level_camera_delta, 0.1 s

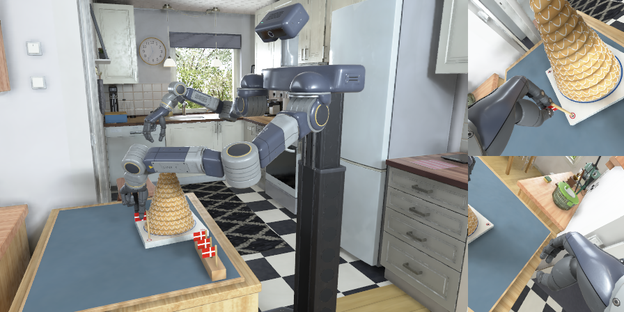R -337 257 1456, -1 100 0, -85 -1 -52, 23, tips 15 28 124, 24 66 125, 6 65 125, -10 40 66, -22 39 60. L -300 427 1029, 0 100 0, 41 0 -91, 0, tips 15 -42 124, 25 -51 126, 6 -54 125, -10 -43 56, -22 -42 51. Base. Camera 547, 0 22 97, 100 1 0

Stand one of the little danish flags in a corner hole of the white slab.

R500500500500500500499t500500500m500500500r500500499l500500500 L499507499500500500500t504481492i496511495m499509495r500501500l500500500 B500500500
